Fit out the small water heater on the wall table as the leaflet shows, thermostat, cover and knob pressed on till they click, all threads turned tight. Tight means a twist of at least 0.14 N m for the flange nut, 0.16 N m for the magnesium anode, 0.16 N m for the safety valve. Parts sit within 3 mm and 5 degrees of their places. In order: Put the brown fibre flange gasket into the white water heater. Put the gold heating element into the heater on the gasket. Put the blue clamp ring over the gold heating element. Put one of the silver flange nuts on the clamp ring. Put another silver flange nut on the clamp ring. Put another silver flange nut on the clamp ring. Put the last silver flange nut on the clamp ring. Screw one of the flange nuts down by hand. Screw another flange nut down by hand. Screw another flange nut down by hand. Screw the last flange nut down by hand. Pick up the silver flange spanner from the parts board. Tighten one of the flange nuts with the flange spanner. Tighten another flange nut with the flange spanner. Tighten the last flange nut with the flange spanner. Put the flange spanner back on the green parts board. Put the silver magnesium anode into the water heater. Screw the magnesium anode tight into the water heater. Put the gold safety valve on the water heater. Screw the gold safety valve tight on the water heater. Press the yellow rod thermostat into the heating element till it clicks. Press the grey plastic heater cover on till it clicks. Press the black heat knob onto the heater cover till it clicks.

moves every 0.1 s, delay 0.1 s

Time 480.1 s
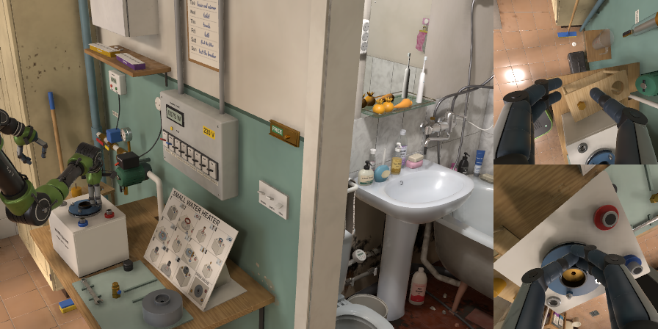C523 R359741714500600499508499400000t500495642i512502644m488506645e338694614 L283720772510594533591478535041t500530646i512472646m488471647e248702667

R499498498501504500500t500490503i500512503m500508502
R499498498501499500500t500488504i500511503m500509502
R499498499t500490504i500506502m500505502
Rt500495502m500502501
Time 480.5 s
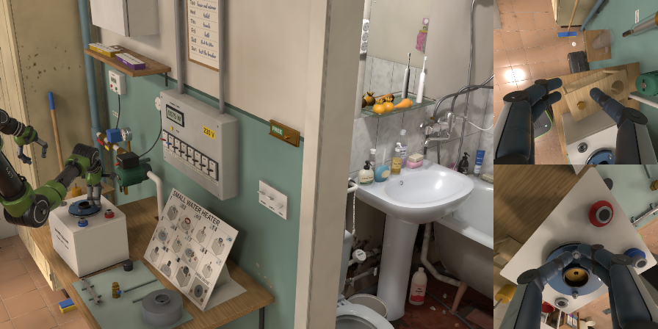C523 R359741714500600500501500400010t500486645i512513646m488514646e337695613 L283720772510594533591478535041t500530646i512472646m488471647e248702667

Rt500500499
Rt500502499
hold
R500499498500496500500
R500500498499477500500
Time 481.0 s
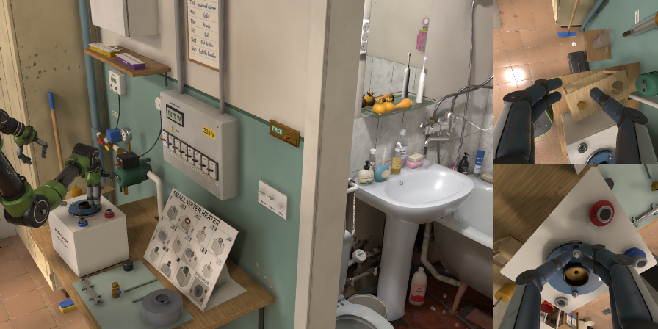C523 R359741714500600501502501400013t500484645i512514647m488515647e337695613 L283720772510594533591478535041t500530646i512472646m488471647e248702667

R500500498499456500500
R500500499500439500500
R500499500501431500500
R499499500501427501500
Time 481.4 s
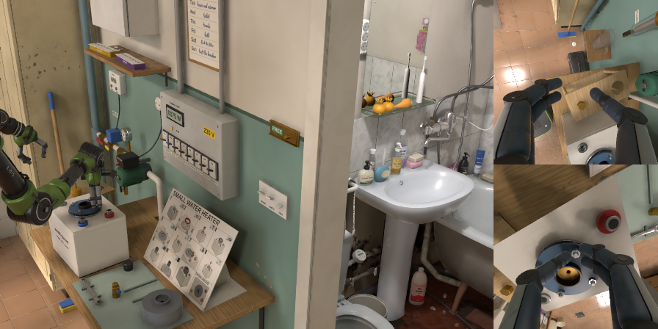C523 R359741713501600499538499407013t500485646i512514647m488515647e340693615 L283720772510594533591478535041t500530646i512472646m488471647e248702667

R499499499501426501500t500504500i500495500m500495500
R499499499500426502500t500505500m500494500
R499500498500430502500t500505500i500494500m500494500
R499500498500451502500t500501500i500494500m500494500
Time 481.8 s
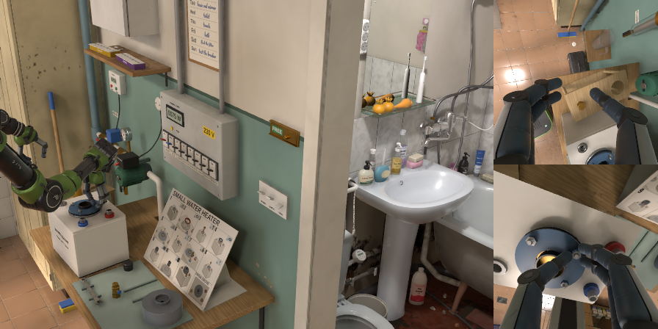C523 R359741714502600500593499464007t500487646i512511647m488512647e345687625 L283720772510594533591478535041t500530646i512472646m488471647e248702667

R499500498500478501500t500501499i500497499m500498499
R500501498500514500500t500508496i500495497m500492496
R500501499500543500500t500516492i500490494m500486493
R500501499500563500500t500521489i500486493m500482491
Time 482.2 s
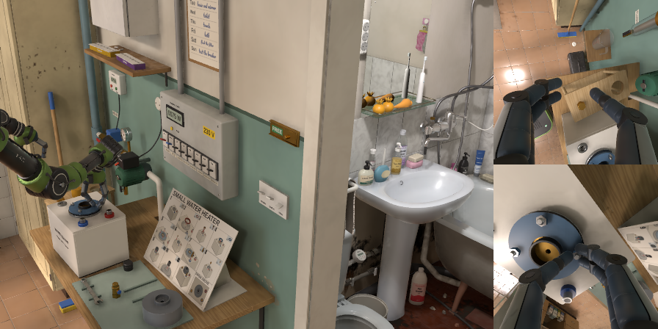C523 R359741714500600500600500499003t500488645i512507646m488510647e347682631 L283720772510594533591478535041t500530646i512472646m488471647e248702667

R501500499500572500500
R502501499500575500500t500511495i500494498m500488495
R501502499501576500500t500511495i500493497
R501502498501576500500t500512494m500488494
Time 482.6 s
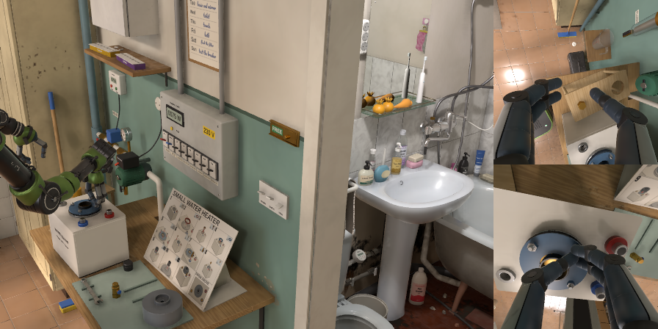C523 R359741714501600499575499434000t500495642i512501643m488506645e343690621 L283720772511594533591478535041t500530646i512472646m488471647e248702667

R501501498502571500500i500493496m500488494
R500500498502551500500t500507497i500497498m500492496
R500499498502527500500t500497501i500506501m500501499
R499498498501509500500t500490503i500512503m500507501
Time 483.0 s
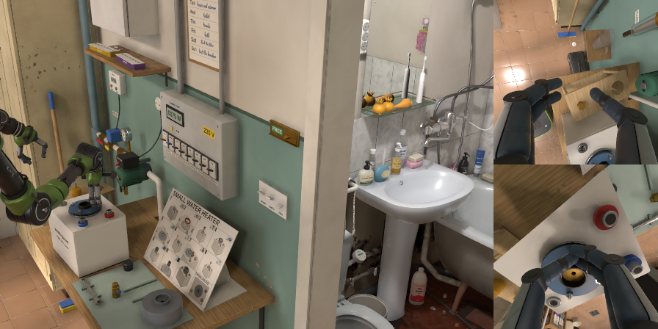C523 R359741714500600499508499400000t500495642i512501644m488506646e338694614 L283720772510594533591478535041t500530646i512472646m488471647e248702668

R499498498501496499500t500489503i500513503m500509501
R499498498500475499500t500490503i500512503m500509502
R499499498500454500500t500496502i500505502m500505501
R500498499500438500500i500501500m500501500
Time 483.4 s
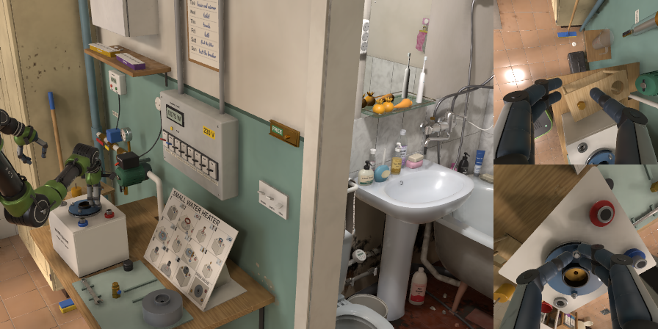C523 R359741714500600500507500400011t500485645i512513646m488513646e337695613 L283720772510594533591478535041t500530646i512472646m488471647e248702668

R500499499501430501500t500501500i500499500
R500498500501427501500
R500499500501426501500t500505500i500496500m500496500
R499499499500426501500t500506500i500495500m500495500
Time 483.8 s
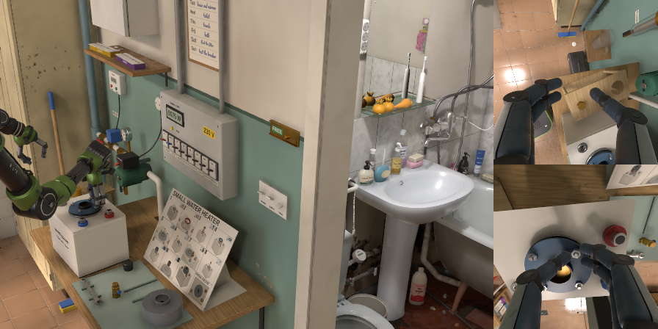C523 R359741713501600499571498429013t500485646i512514647m488514647e342691620 L283720772510594533591478535041t500530646i512472646m488471647e248702667

R499500498500430502500i500495500m500495500
R499500498500451502500t500501500i500495500m500495500
R499501498500478502500t500500499i500495500m500499500
R500501498500514501500t500502499i500499499
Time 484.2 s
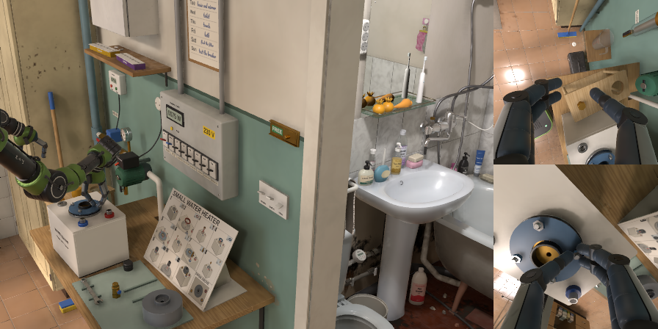C523 R359741714501600501600499497005t500488646i512509647m488511647e347682631 L283720772510594533591478535041t500530646i512472646m488471647e248702667

R501501498500543500500t500510496i500495497m500493497
R501501498499563500500t500517492i500490495m500486494
R501500499500572500500t500522489i500487494m500482492
R501501498500575500500t500519490i500490495m500485493
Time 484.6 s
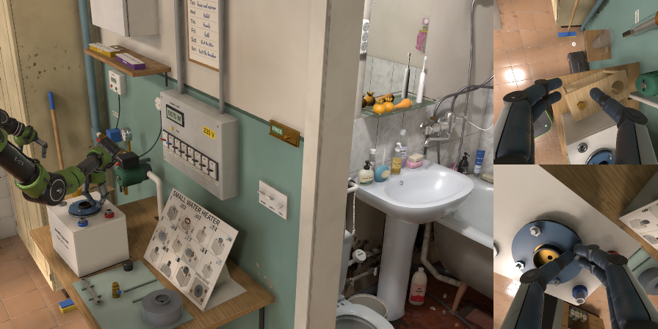C523 R359741714501600500595499469000t500490645i512504645m488510647e346686627 L283720772510594533591478535041t500530646i512472646m488471647e248702667

R501502499501576500500t500511495i500494497m500491496
R501502498501577500500t500512494i500493497
R501502498502572500500m500490496
R500501498502552500500t500507496i500498498m500494497
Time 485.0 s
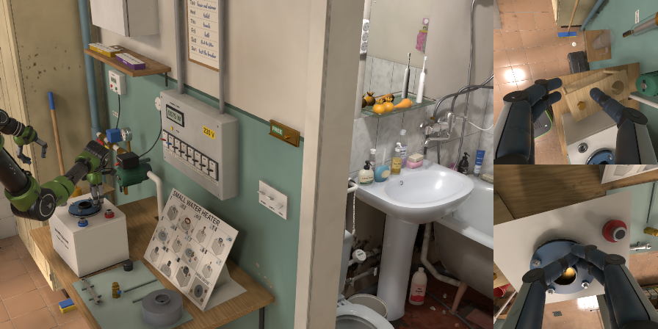C523 R359741714500600498542498409000t500495643i512502644m488506645e340693617 L283720772510594533591478535041t500530646i512472646m488471647e248702668

R500500498502528500500t500497501i500506501m500502500
R499499498501509500500t500490503i500511503m500508502
R499498498501500499500t500489503i500512503m500509502
Rt500488503i500511503m500509502
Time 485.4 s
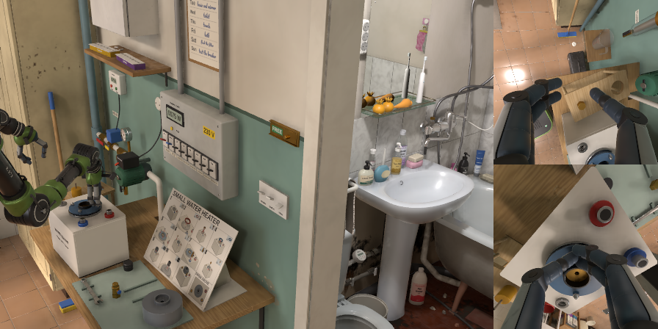C523 R359741714500600500500500400000t500494643i512505644m488507645e337695613 L283720772510594533591478535041t500530646i512472646m488471647e248702667

Rt500492502i500505501m500504501
R500498499t500498500i500501500m500501500
Rt500502500
hold
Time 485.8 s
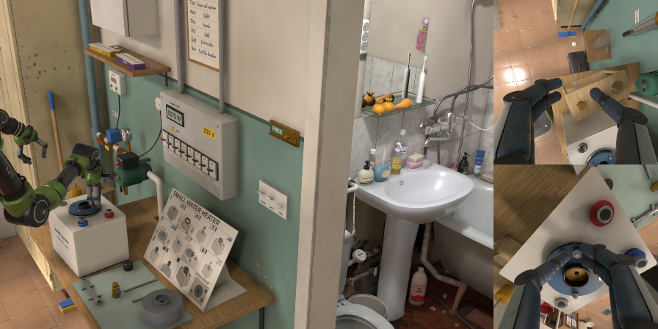C523 R359741714501600500502500400015t500482646i512515647m488515647e337695613 L283720772510594533591478535041t500530646i512472646m488471647e248702668

hold
R500499498500477501500
R499500498500455501500
R500499499500436501500
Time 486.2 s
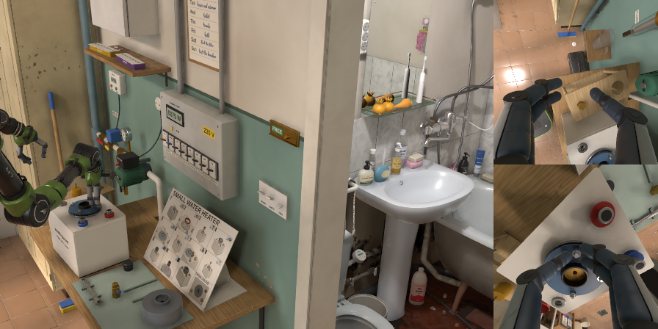C523 R359741714500600500512499401013t500485646i512514647m488514647e337695613 L283720772510594533591478535041t500530646i512472646m488471647e248702667

R500499500501429501500
R500498500501427501500
R499499500501426501500t500505500i500496500m500495500
R499499499501426502500t500506500i500495500
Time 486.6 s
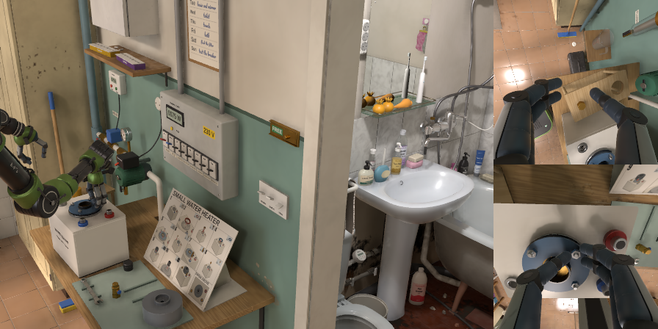C523 R359741714501600499578499437012t500485646i512514647m488514647e343691620 L283720772510594533591478535041t500530646i512472646m488471647e248702667

R498500498500430502500t500506500i500495500m500495500
R499500498500451502500t500500499i500495500m500494500
R499501497500478501500t500500499i500495500m500499499
R500501498500514501500i500495500
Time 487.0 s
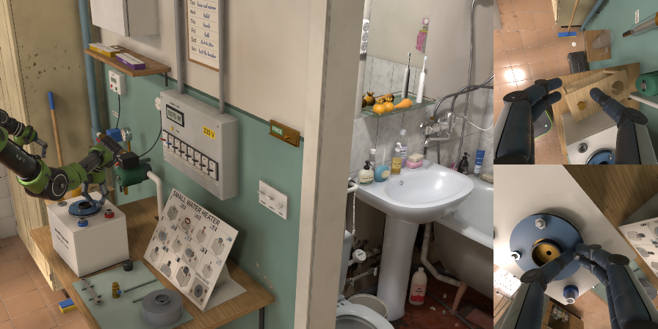C523 R358741714500600500600500501004t500489646i512509647m488511648e347682631 L283720772510594533591478535041t500530646i512472646m488471647e248702667

R501501498500543500500t500509497i500496498m500493497
R501501499499563500500t500517493i500492495m500487495
R500500499499572500500t500523489i500488493m500482492
R501501498500575500500t500519491i500492496m500484493
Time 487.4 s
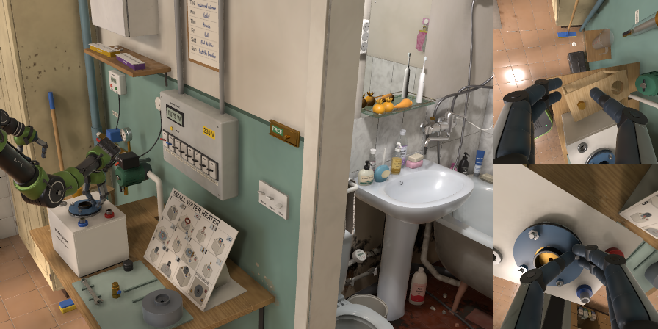C523 R359741714500600500592500460000t500492644i512502644m488509646e346686627 L283720772510594533591478535041t500530646i512472646m488471647e248702667

R501502498501576500500t500512494m500488495
R502502498501576500500
R502502498501572500500i500493497
R501501498502552500500t500507496i500498498m500496498
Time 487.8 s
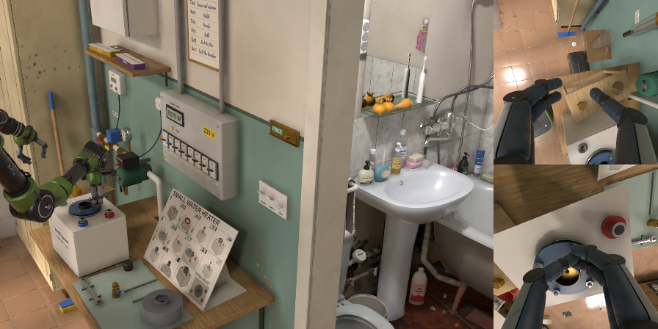C523 R359741714500600498533499406000t500496643i512502644m488503644e340693617 L283720772510594533591478535041t500530646i512472646m488471647e248702668

R500500497502528500500t500497500i500506501m500505501
R500499497501509500500t500490503i500511503m500511503
R499498497501497500500t500489503i500512503
R499498498500476500500t500490503i500511503m500510502
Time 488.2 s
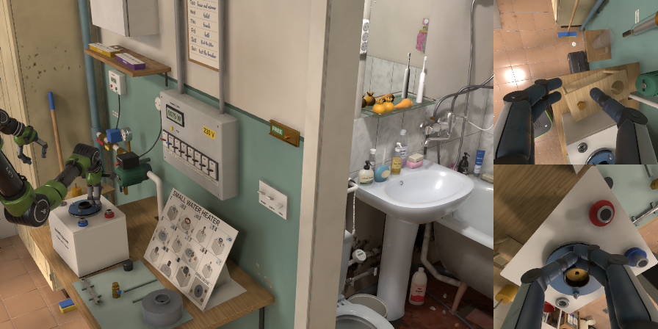C523 R359741714499600500501500400000t500492643i512508645m488508645e337695613 L283720772510594533591478535041t500530646i512472646m488471647e248702667

R499499499500454500500t500493502i500504501
R499498500501438500500t500498501m500502500
R500498500501430500500
R500498499502427501500
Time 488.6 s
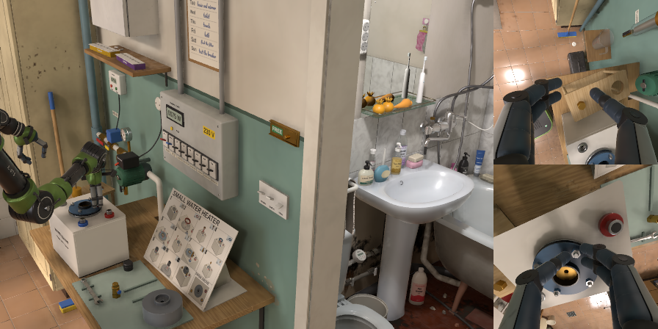C523 R359741714500600499547499412014t500484646i512515647m488515647e340693616 L283720772510594533591478535041t500530646i512472646m488471647e248702668

R500499499501426501500t500505499i500495500m500496500
R499500499501426502500t500506499m500495500
R499500499501430502500t500506500i500495500m500495500
R499500498500451502500t500501500i500494500m500495500
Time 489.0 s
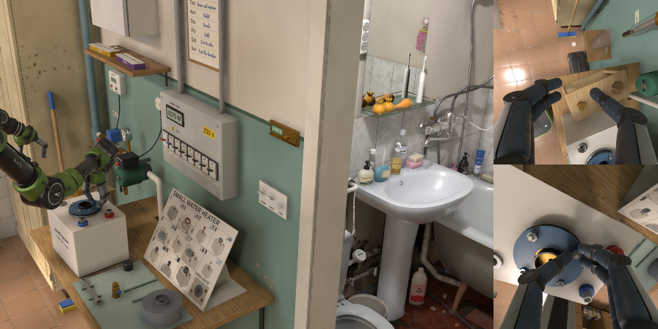C523 R359741714501600500596499474007t500487646i512511647m488511647e345686626 L283720772510594533591478535041t500530646i512472646m488471647e248702667

R499500498500478501500t500499500i500494500m500499500
R500501498500514500500t500504498i500497499m500497499
R500501499500543500500t500512495i500493496m500491496
R500500499500563500500t500519491i500489493m500485493
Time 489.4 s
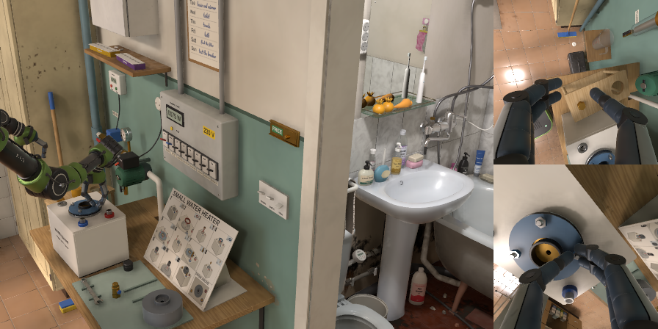C523 R359742714500600500600500494002t500489645i512506647m488510647e347682632 L283720772510594533591478535041t500530646i512472646m488471647e248702667

R501500499500572500500t500521489i500488493m500483492
R501501499500575500500t500515492i500492496m500487494
R501501499501576501500t500511494i500494497m500489495
R501501498501576500500t500512494
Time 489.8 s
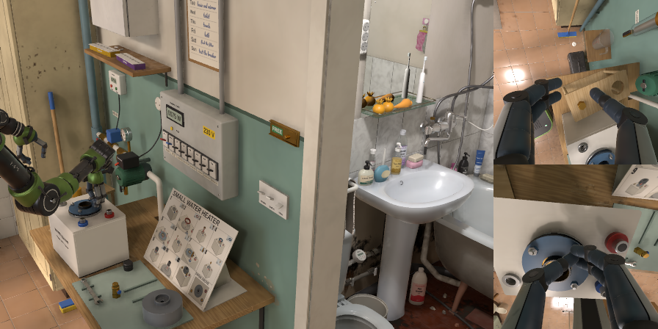C523 R359741714501600499568499427000t500496642i512501643m488506645e343690621 L283720772511594533591478535041t500530646i512472646m488471647e248702667

R501501498502572500500
R500500498502551500500t500507497i500498499m500493497
R500499498t500497501i500506502m500501500
R499498498501509500500t500490503i500512503m500507501
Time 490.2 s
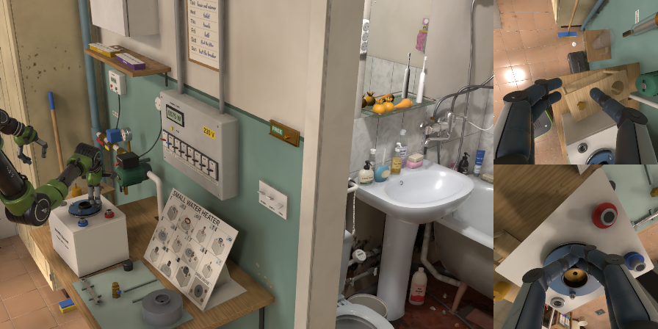C523 R359741714500600499504499400000t500496642i512501643m488506645e338694614 L283720772510594533591478535041t500530646i512472646m488471647e248702668

R499498498500500500500t500489503i500514504m500508501
R499498499i500513503m500509501
Rt500495501i500506501m500504500
Rt500498500i500501500m500501500
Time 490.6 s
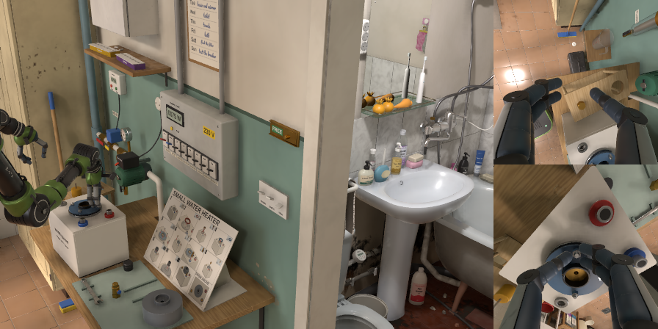C523 R359741714499600500502500400012t500486645i512515647m488514646e337695613 L283720772510594533591478535041t500530646i512472646m488471647e248702667

hold
hold
R500499498501477500500t500501500i500499500
R500499497501455500500
R500499498501436500500
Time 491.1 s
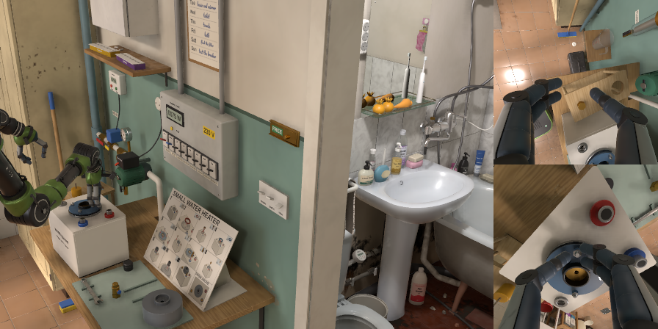C523 R359741714500600499506499400013t500484645i512515646m488514646e337695613 L283720772510594533591478535041t500530646i512472646m488471647e248702667

R500498499501430500500
R499498500501427500500
R499499500501426501500t500504500i500496500m500497500
R499500499501426501500i500495500m500496500
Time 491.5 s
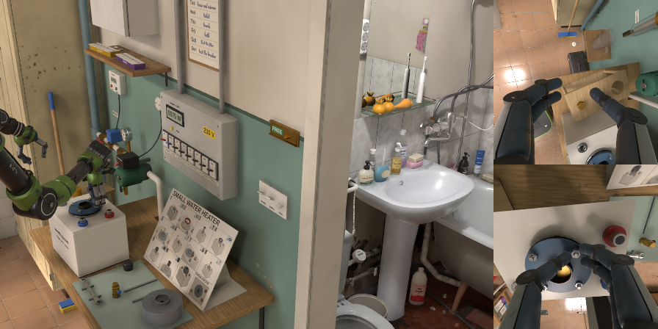C523 R359741714501600499571499429012t500485645i512514647m488514646e342691620 L283720772510594533591478535041t500530646i512472646m488471647e248702667

R499500498500430502500t500504500i500495500
R499500498500451502500i500495500m500496500
R499500498500478502500t500499500i500495500m500496500
R500501498500514501500t500499500i500495500m500501500
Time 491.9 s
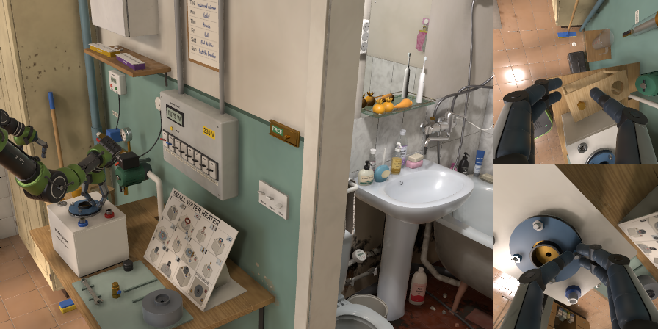C523 R359741714501600501600499498004t500488646i512509647m488511646e347682631 L283720772510594533591478535041t500530646i512472646m488471647e248702667

R501500498500543500500t500506498i500497498m500496498
R500500498500563500500m500497498
R500500499500572500500i500500499m500496499
R500500499500575501500
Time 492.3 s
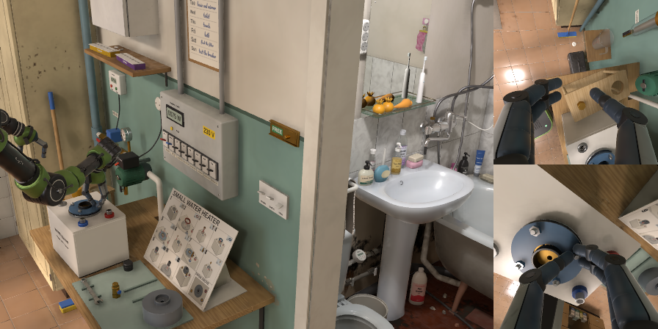C523 R359741714501600500595499469001t500489645i512504645m488510646e346686626 L283720772510594533591478535041t500530646i512472646m488471647e248702667

R501501498501576501500i500500501
R501501498501576501500
R500501498502572500500
R499500499502551500500t500502499i500503501m500500499
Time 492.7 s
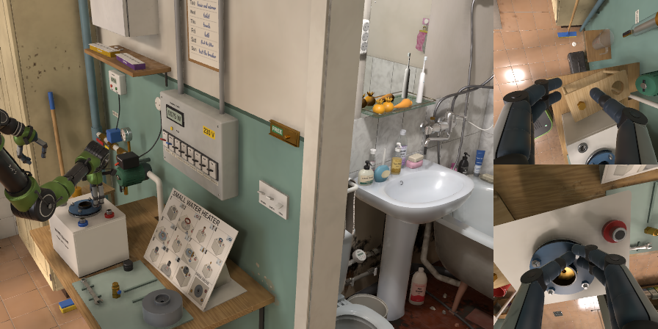C523 R359741714500600499542499409000t500491645i512503645m488508646e340693616 L283720772510594533591478535041t500530646i512472646m488471647e248702667

R499499499t500497500i500508501m500504500
R499498499502509500500t500494501i500511502m500506501
R499497498501496500500t500494501i500511502
R499497498500475500500t500495501i500506501
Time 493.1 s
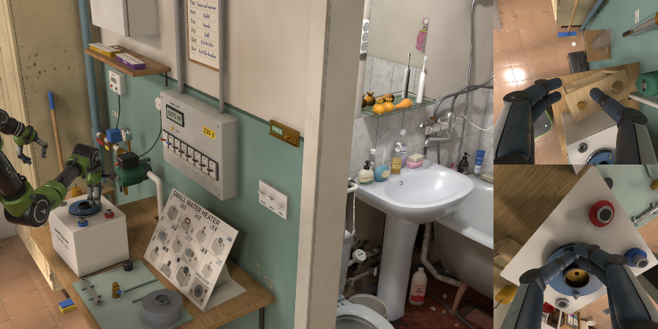C523 R359741714500600500500500400004t500489645i512508646m488511646e337695613 L283720772510594533591478535041t500530646i512472646m488471647e248702667

R499498498500454500500t500498500
R499499499500438500500
R500499499501430500500
R500498500501427501500
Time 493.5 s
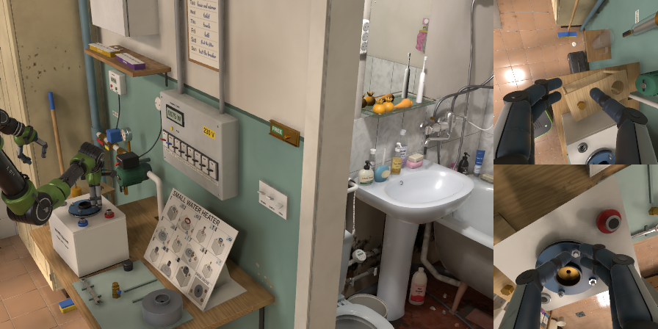C523 R359741713500600499538499407012t500484645i512514647m488513646e340694615 L283720772510594533591478535041t500530646i512472646m488471647e248702667

R500499500501426501500t500504500i500496500m500496500
R499499499501426501500t500505500i500495500m500495500
R499500498501430501500i500495500
R499500498500451502500t500505500i500495500m500495500
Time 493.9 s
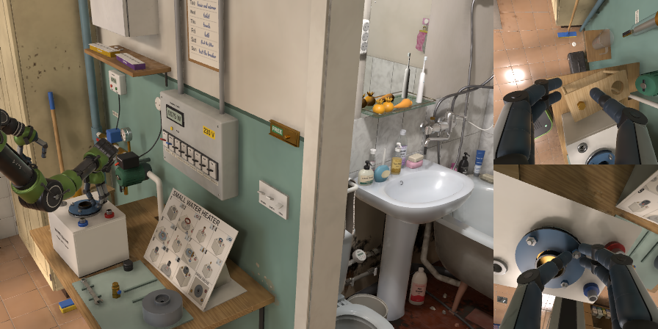C523 R359741714501600500593499464007t500487645i512512647m488511647e345687625 L283720772510594533591478535041t500530646i512472646m488471647e248702667

R499500498500478502500t500499500i500495500m500500501
R500500499500514501500t500501500i500497500m500499500
R501501499500543500500t500506497i500497498m500495497
R500501499500563500500
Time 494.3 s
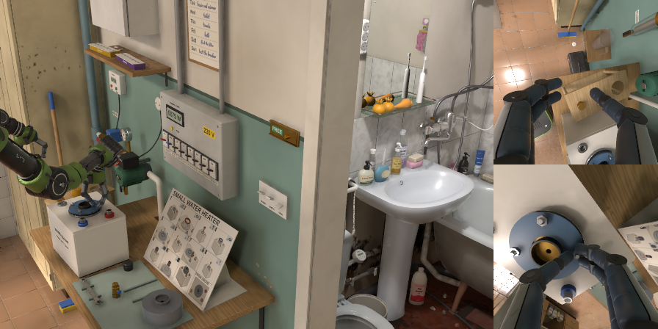C523 R359741714500600501600500499003t500488646i512507647m488510647e347682631 L283720772510594533591478535041t500530646i512472646m488471647e248702667

R500500499500572500500t500507498m500494498
R500500499501575501500t500506498i500498499m500496499
R501500499501576501500
R501500499502576500500
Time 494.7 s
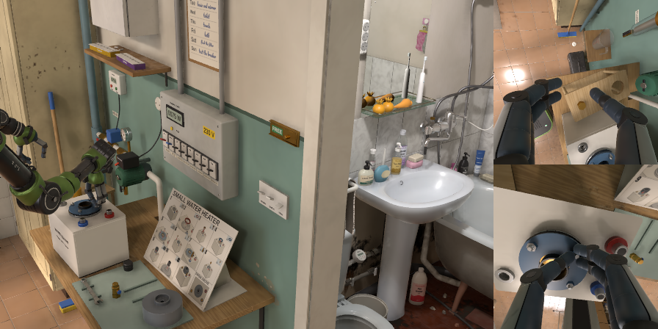C523 R359741714501600499575499434000t500490645i512505645m488507646e343690621 L283720772511594533591478535041t500530646i512472646m488471647e248702667

R501500499502572500500t500504499i500499500
R500499499502552500500t500501500m500499500
R500498499502528500500t500499500i500501500m500501500
R499497499502509500500t500498500i500503500m500503500
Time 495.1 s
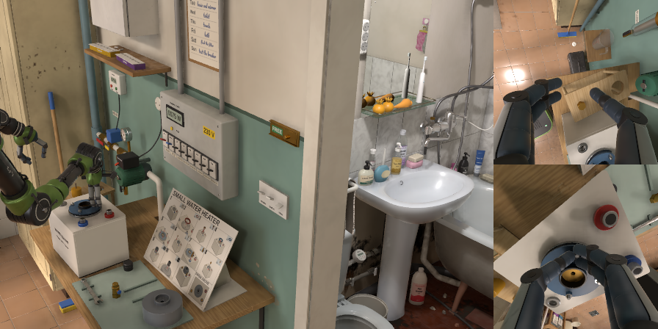C523 R359741714500600499508499400000t500490645i512505645m488506646e338695614 L283720772510594533591478535041t500530646i512472646m488471647e248702668

R500497499501500500500t500497500i500504500m500504500
R500497499501498500500t500496500i500505500m500504500
Rt500497500i500505501m500504501
Ri500505501m500504501
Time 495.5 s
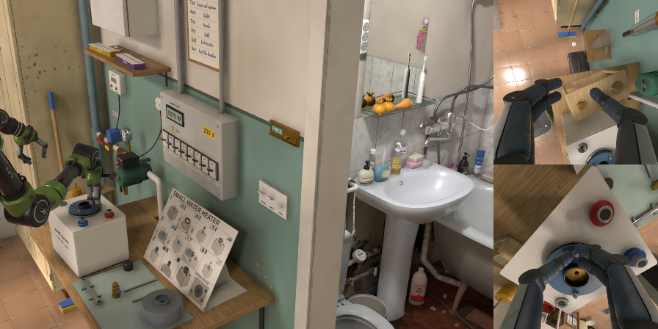C523 R359741714500600500502500400005t500487645i512508645m488510646e337695613 L283720772510594533591478535041t500530646i512472646m488471647e248702668

hold
hold
hold
R499500498500478499500
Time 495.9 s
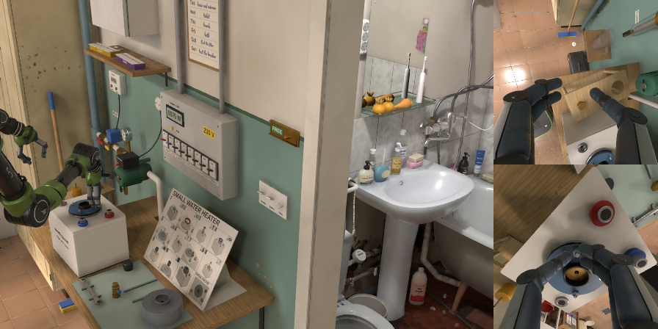C523 R359740714500600501502501400011t500485645i512513646m488513647e337695613 L283720772510594533591478535041t500530646i512472646m488471647e248702667

R499500498499455499500
R499500498500436500500i500501501
R500499499500429501500
R499499500501427501500
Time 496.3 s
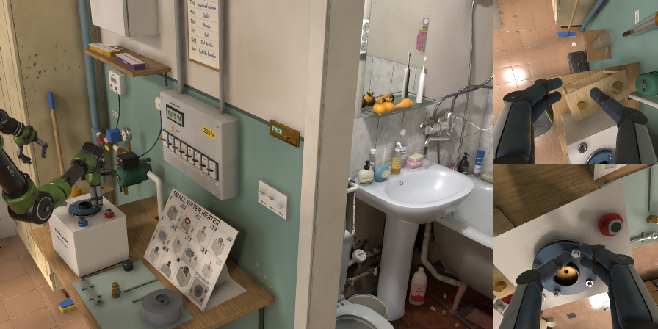C523 R359741714501600499547498412011t500485645i512514647m488513647e339694615 L283720772510594533591478535041t500530646i512472646m488471647e248702667

R499499500501427501500t500504500i500496500m500496500
R499499499500426501500t500505500i500494500m500495500
R499500498500430502500t500505500m500495500
R499500498500450502500t500501500i500494500m500495500
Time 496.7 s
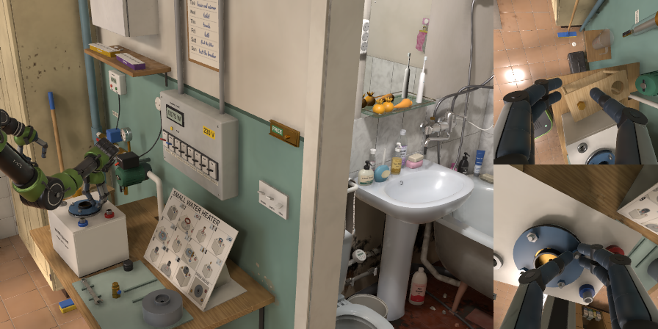C523 R359741714502600500596498473005t500488646i512510647m488510647e345687625 L283720772510594533591478535041t500530646i512472646m488471647e248702667

R499500498500478502500t500502499i500498499m500499499
R500501498500514501500t500508496i500494497m500493497
R500501499500544500500t500516492i500489494m500487493
R501500499500563500500t500513494i500491496m500489495
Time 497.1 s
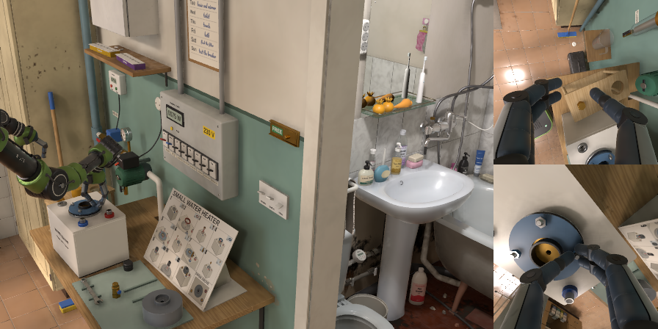C523 R359742714500600500600500494000t500490645i512506646m488509646e347682631 L283720772510594533591478535041t500530646i512472646m488471647e248702667

R501500499500572500500t500507497i500497499m500494498
R502501499500575500500t500501500i500503501m500498500
R501501498501576500500
R501501498501576500500
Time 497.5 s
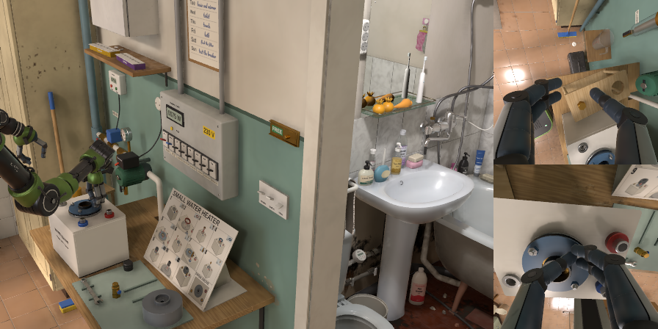C523 R359741714501600499568498426000t500493644i512502644m488507645e343690621 L283720772511594533591478535041t500530646i512472646m488471647e248702667

R501501498502572500500
R500500498502551500500t500499500i500505502m500501500
R499499498502527500500t500496501i500509503m500505501
R499498498502508500500t500493502i500511503m500507501
